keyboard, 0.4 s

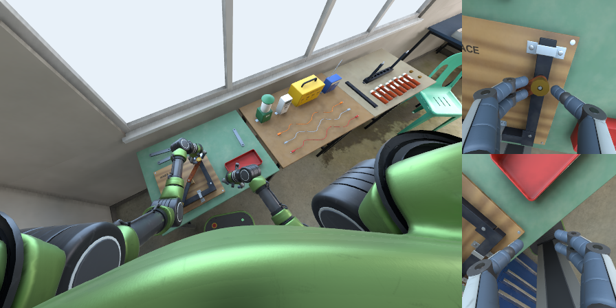R 15 877 235, 0 100 0, 99 0 -15, 49, tips 0 -34 145, 12 33 147, -12 33 147. L -213 927 415, -5 100 -3, 84 5 55, 35, tips 0 27 145, 12 -25 146, -12 -25 146. Base. Camera 1827, 0 90 44, 100 0 0

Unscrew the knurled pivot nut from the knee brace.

L> r1 e46 z3 thumb 0 -2 1 middle 0 -1 1
